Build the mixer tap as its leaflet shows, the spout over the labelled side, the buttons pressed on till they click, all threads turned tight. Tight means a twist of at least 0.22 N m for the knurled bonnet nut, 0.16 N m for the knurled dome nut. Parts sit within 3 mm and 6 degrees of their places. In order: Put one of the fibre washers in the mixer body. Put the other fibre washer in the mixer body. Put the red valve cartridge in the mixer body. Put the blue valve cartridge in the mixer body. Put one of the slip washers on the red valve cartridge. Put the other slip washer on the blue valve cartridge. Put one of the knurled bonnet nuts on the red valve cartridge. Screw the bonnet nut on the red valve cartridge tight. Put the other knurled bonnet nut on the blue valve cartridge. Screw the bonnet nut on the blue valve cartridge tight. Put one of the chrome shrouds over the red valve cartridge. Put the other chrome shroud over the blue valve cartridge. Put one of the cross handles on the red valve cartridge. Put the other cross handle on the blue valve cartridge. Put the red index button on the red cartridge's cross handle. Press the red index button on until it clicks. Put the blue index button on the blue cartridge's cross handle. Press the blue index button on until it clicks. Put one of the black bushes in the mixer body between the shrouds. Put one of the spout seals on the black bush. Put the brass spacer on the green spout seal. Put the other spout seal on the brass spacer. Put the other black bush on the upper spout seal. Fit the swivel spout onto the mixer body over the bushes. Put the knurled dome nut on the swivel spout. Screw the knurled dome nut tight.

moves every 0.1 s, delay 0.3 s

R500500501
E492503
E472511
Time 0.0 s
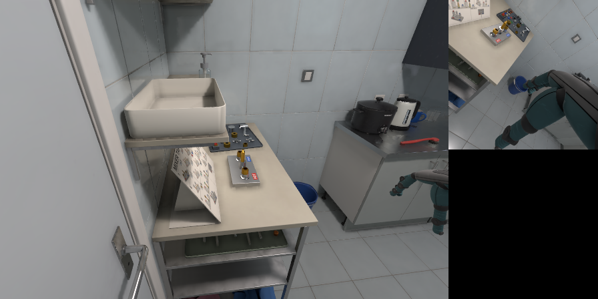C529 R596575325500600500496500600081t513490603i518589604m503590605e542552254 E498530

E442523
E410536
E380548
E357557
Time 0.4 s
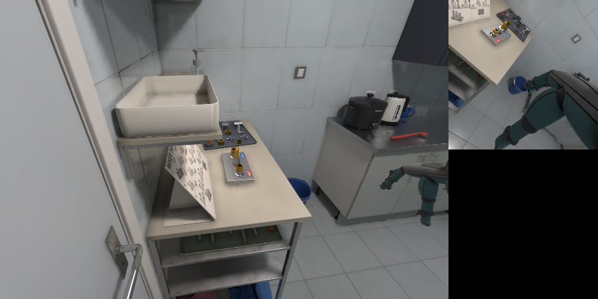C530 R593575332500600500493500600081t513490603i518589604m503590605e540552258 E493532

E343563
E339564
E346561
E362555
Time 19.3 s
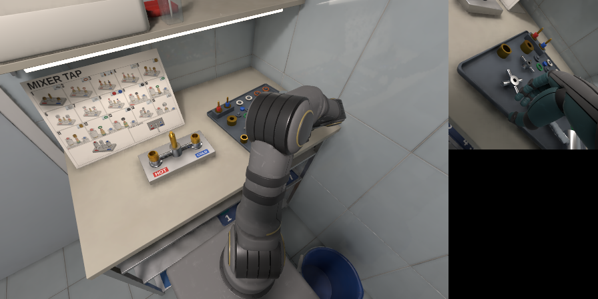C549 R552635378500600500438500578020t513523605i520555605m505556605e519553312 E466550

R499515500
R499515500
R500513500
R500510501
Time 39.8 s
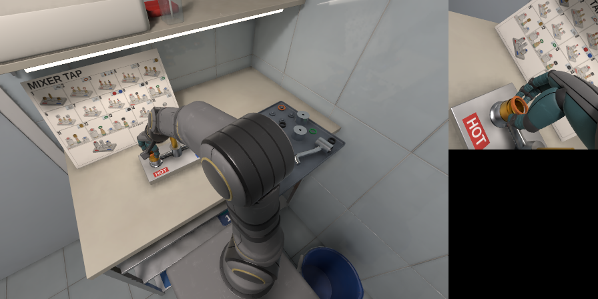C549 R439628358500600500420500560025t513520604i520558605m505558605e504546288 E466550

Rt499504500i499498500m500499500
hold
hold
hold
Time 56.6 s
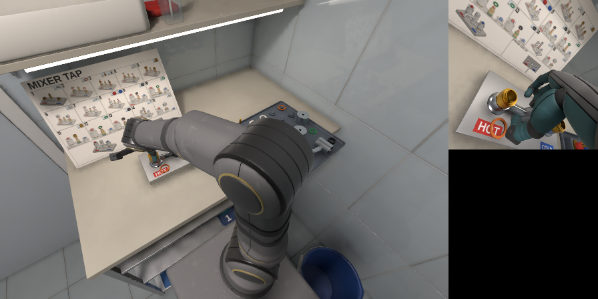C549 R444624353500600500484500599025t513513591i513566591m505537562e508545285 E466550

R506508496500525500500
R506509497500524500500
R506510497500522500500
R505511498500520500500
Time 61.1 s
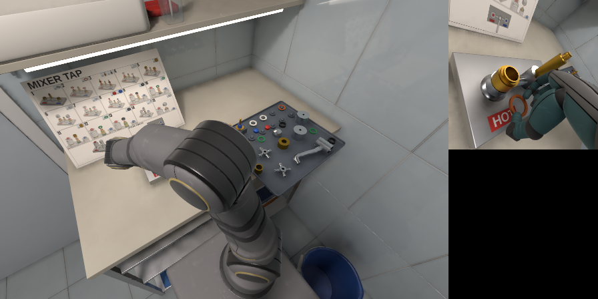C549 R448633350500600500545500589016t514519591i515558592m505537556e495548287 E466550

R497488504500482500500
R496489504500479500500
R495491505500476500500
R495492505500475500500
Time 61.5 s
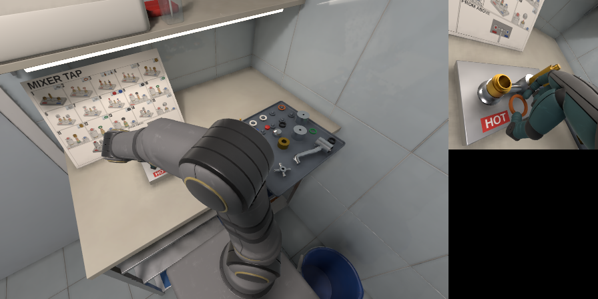C549 R447628351500600500533500595016t514519591i515558592m505537555e500546286 E466550

R495493506500475500500
R495494506500475500500
R494494506500475500500
R494495506500475500500
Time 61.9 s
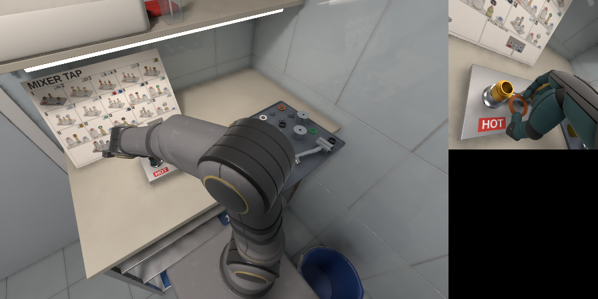C549 R446625352500600500506500600016t514519591i515558592m505537554e505545285 E466550

R494496506500475500500
R494496506500475500500
R494497506500475500500
R494497506500475501500
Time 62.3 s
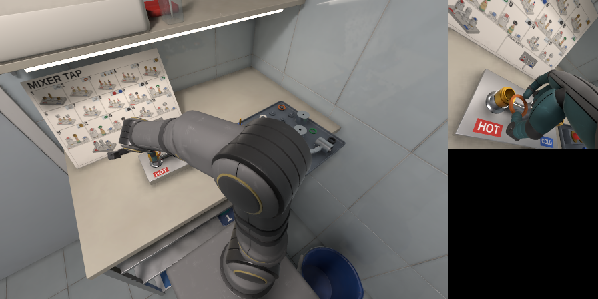C549 R443624354500600500477500597016t514519591i515558592m505537554e508545285 E466550

R494498506500475501500
R494499506500475500500
R495500505500475500500
R495500505500476500500
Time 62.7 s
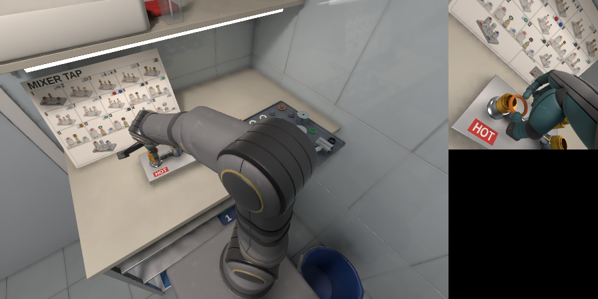C549 R441623356500600499450501587016t514519591i515558592m505537554e509545285 E466550

R496501505501479500500
R496501505501482500500
R497503503500485500500
R498504502500489501500
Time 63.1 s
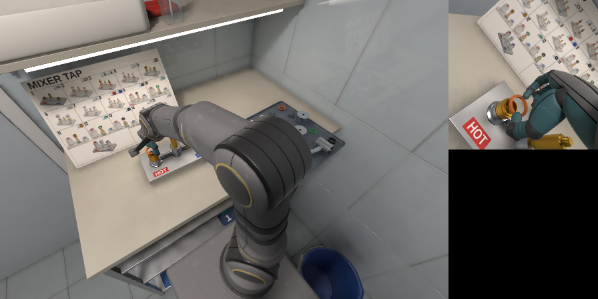C549 R440623357500600500429501571016t514519591i515558592m505537554e507545287 E466550

R499506501500493501500
R501509500
hold
hold
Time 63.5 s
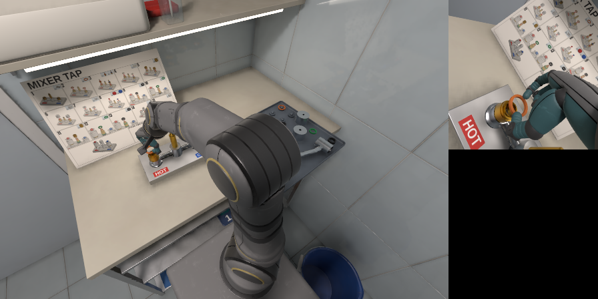C549 R439624358500600500420500560016t514519591i515558592m505537554e505546288 E466550

R500501501
hold
R500500501500500499500
hold
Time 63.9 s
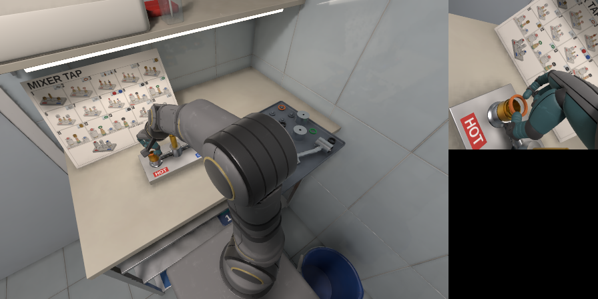C549 R439626358500600500419500559016t514519591i515558592m505537554e505546288 E466550

hold
hold
hold
R500503501
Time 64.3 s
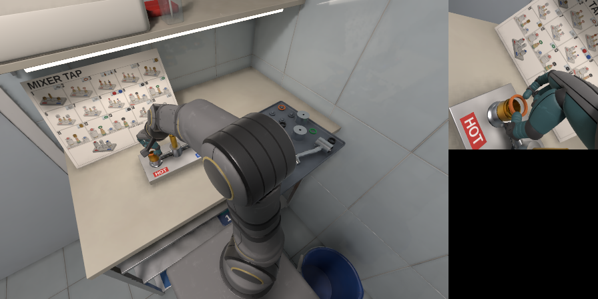C549 R439626358501600500419500559016t514519591i515558592m505537554e504546288 E466550

R500505502
R501508502
R501508501
R501506501
hold
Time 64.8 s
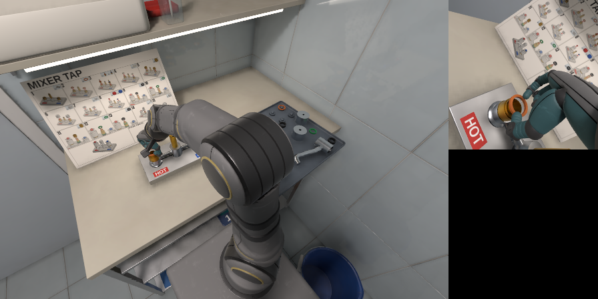C549 R439627358501600500419500559016t514519591i515558592m505537554e503546289 E466550

hold
hold
R500500500t499501499
Rt500501500i500499500
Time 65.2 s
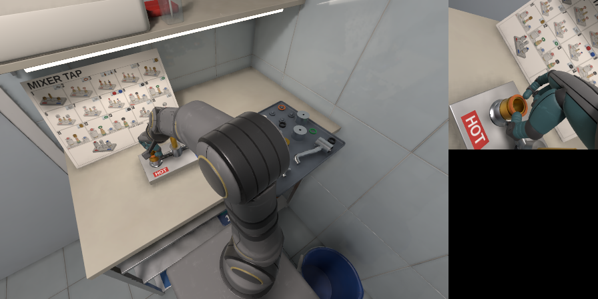C549 R439629358501600500419500559016t514519591i515558592m505537554e503546289 E466550

Rt500499500i500501500
Rt500498500i500502500
Rt500497500i500503500
Rt499496500i499505500m500500501
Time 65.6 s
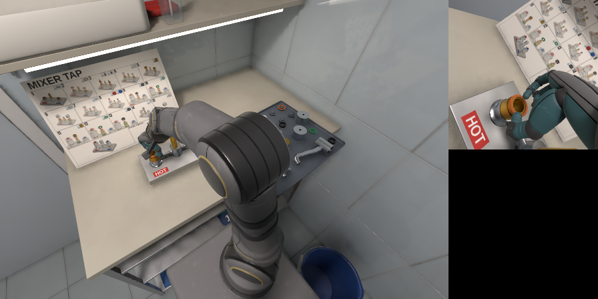C549 R439629358501600500419500559017t514519591i514558592m505537554e503546289 E466550

Rt499496500i499505500m500500504
Rm500500505
Rt500499500m500500505
Rm500500504
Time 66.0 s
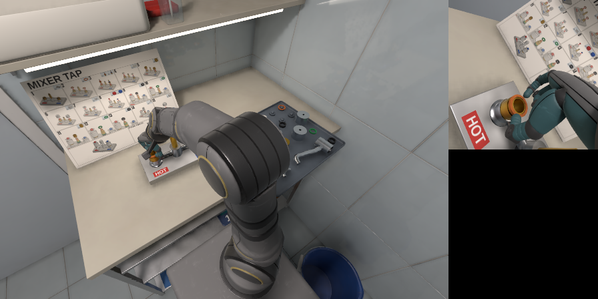C549 R439629358501600500419500559023t513515591i514563592m505537556e503546289 E466550

Rm500500503
R500497501
R500493501
R500488501
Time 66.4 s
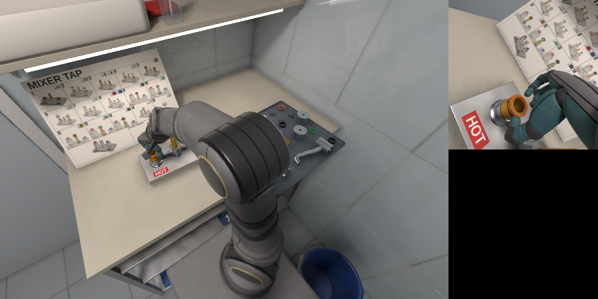C549 R439629358501600500419500559025t513513591i514565592m505537561e503546289 E466550

R501486501
R501486501500500501500
R500489500
R500493500
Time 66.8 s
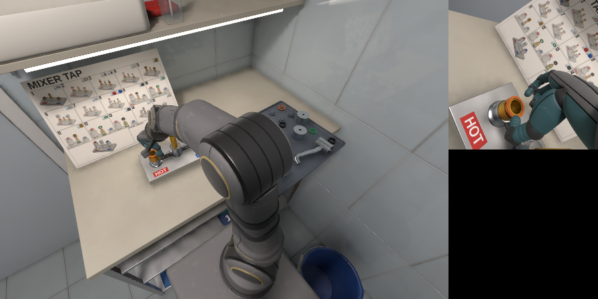C549 R439626358501600500419500559025t513513591i514565592m505537562e504546288 E466550

hold
hold
hold
hold
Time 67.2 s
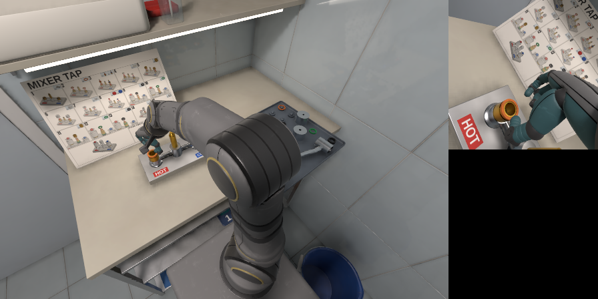C549 R439623358500600500419500559025t513513591i514565592m505537562e506545288 E466550

Rt500499503i500503504m500500504
Rt501493510i501511511m499504519
Rt501484513i502519513m499522537
Rt499480510i504520508m499544539
Rt501483504i505510503m500545525
Rt499491500i505505499m502531508
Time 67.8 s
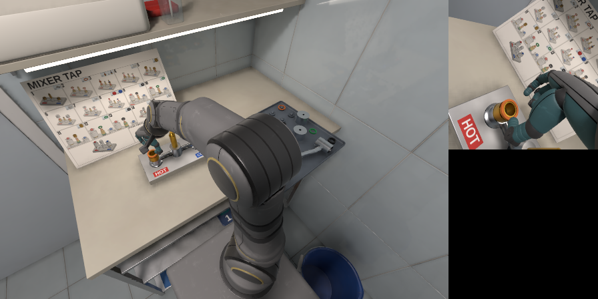C549 R439623358500600500419500559038t514507600i514576603m504539581e506545288 E466550

Rt499496499m501518500
hold
R500499501t499503500i501498500m500497499
R500494501t500509501i500492500m500489499
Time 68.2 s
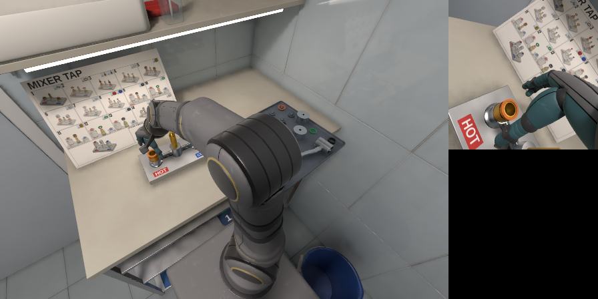C549 R439623358500600500419500559081t514491604i519587605m505584606e506545288 E466550

R501486501t500512501i500490500m500489500
R504476503499502500500t500513500i500492499m500488500
R509467506499504500500t500512500i500492499m500488500
R519462512500508500500t500512500i500489500m500489500
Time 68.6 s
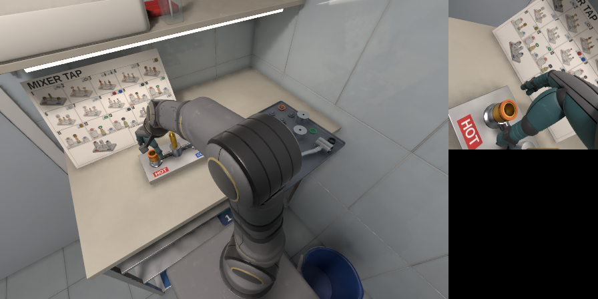C549 R439622358500600500419500559068t513498605i520579606m505579605e506545288 E466550

R529460519500510500500i500495500m500496500
R541465527500513500500t500502500i500499500m500499500
R550471532500514500500t500502500i500497500m500498500
R556479536500515500500t500509499i500494500m500494499
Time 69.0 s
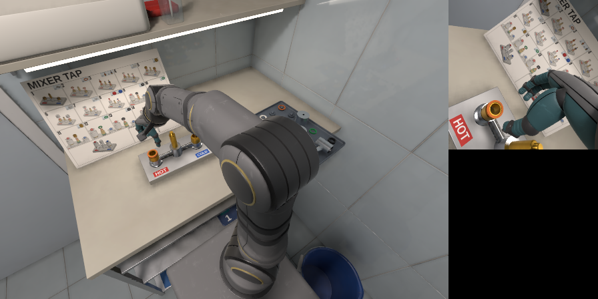C549 R444610361500600500424500565044t513511605i520568605m505567605e511545286 E466550

R559486537500516500500t500501500i500498500m500498500
R560492538500516500500t500505500i500497500m500497500
R561496539500515500500t500497500i500501500m500502501
R561499539500515500500
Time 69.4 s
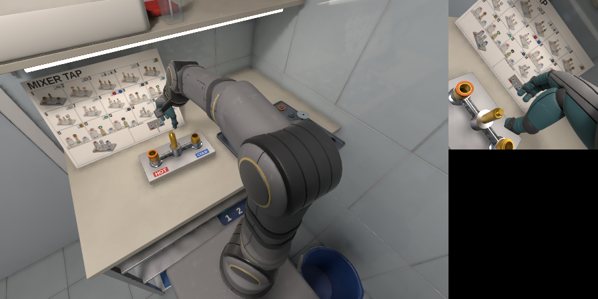C549 R461602372499600500435500576035t513517604i520565605m505564605e515545285 E466550

R561502539500515499500
R560505539500515499500
R560507538500515499500t500499500
R560509539500515500500e477507529
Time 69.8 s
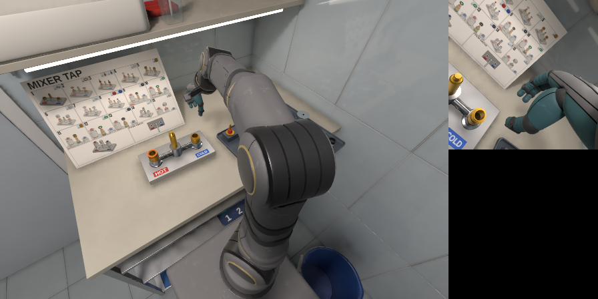C549 R481601384499600500450500586039t513514604i520566605m505565606e513545287 E466550

R560510538501515500500e477510534
R560512538501514500500
R560513538501514499500
R560515538500514499500
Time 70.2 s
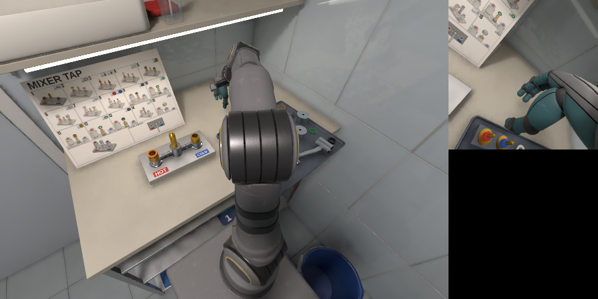C549 R501604397499600499465500594039t513514604i520566605m505565606e506547297 E466550

R559517538500515500500
R558519537500515500500
R558520537501515500500
R558521536501515500500
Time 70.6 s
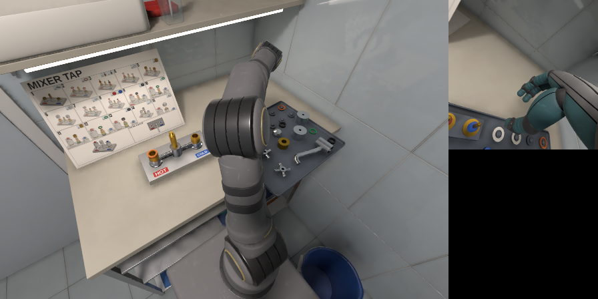C549 R521609409499600499481501598040t513513604i520566605m505565606e503553311 E466550

R557523536501515499500
R557526536501515499500
R554528535501514500500
R550530532501514500500
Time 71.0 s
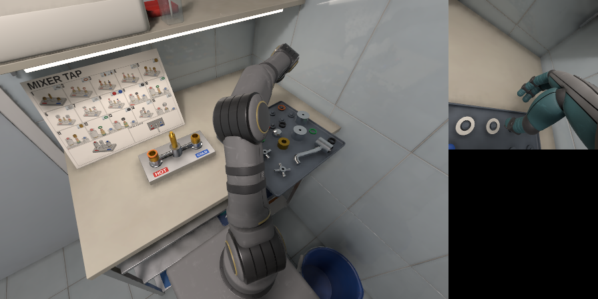C549 R540615421499600500498500600040t513513604i520566605m505565606e508564326 E466550

R544531528501513500500
R534532522501512500500
R524531516501510500500
R513526509
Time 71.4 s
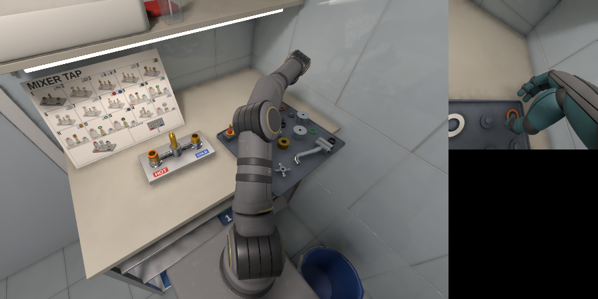C549 R557625432499600500514500599040t513513604i520566605m505565606e519579337 E466550

R506519505
R501511502
hold
hold
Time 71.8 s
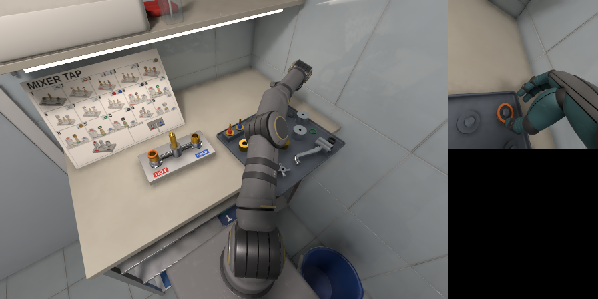C549 R564634436499600500522500598040t513513604i520566605m505565606e524587340 E466550

hold
hold
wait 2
R499499499
hold
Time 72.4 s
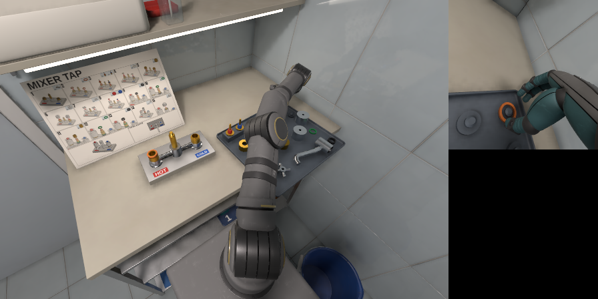C549 R564636436499600501522500598040t513513604i520566605m505565606e524588340 E466550

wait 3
R500501500499498499500
R500502500499495499500
R500505501499494499500
R500509501500494500500
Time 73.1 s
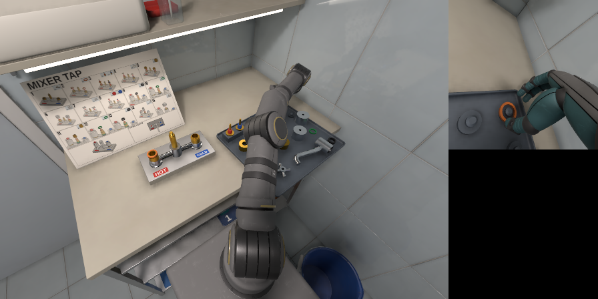C549 R564636436499600501522500598040t513513604i520566605m505565606e523587340 E466550

R500512500500496500500
R500514500
R500513500
R500510500
